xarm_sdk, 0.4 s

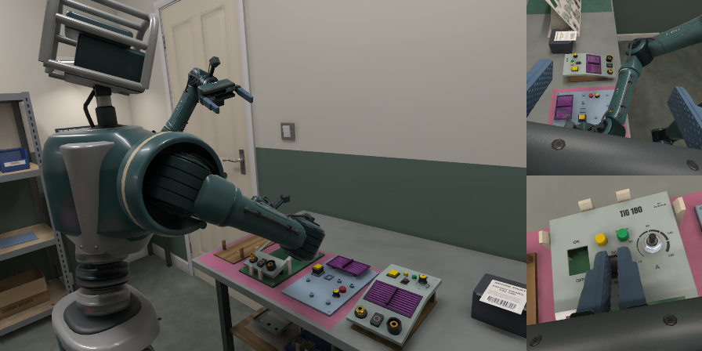R 573 -4 81, 73 1 -69, 0 -100 -1, 9. L 423 65 541, -7 -90 -43, -97 17 -19, 110. Base. Camera -222 -725 547, 67 71 -22, 71 -70 -7
right.set_servo_cartesian([572.8, -4.0, 81.2, -179.4, -46.7, -0.2])
right.set_gripper_position(66)
left.set_servo_cartesian([423.1, 65.2, 541.0, -155.9, -62.0, -121.6])
left.set_gripper_position(850)
base.move(0.0, 0.0, 0.0)

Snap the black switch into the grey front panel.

right.set_servo_cartesian([571.7, -3.8, 69.0, -179.4, -46.5, -0.2])
right.set_gripper_position(0)
left.set_servo_cartesian([423.5, 65.2, 540.7, -155.9, -62.1, -121.5])
base.move(-0.1, 0.0, 0.0)
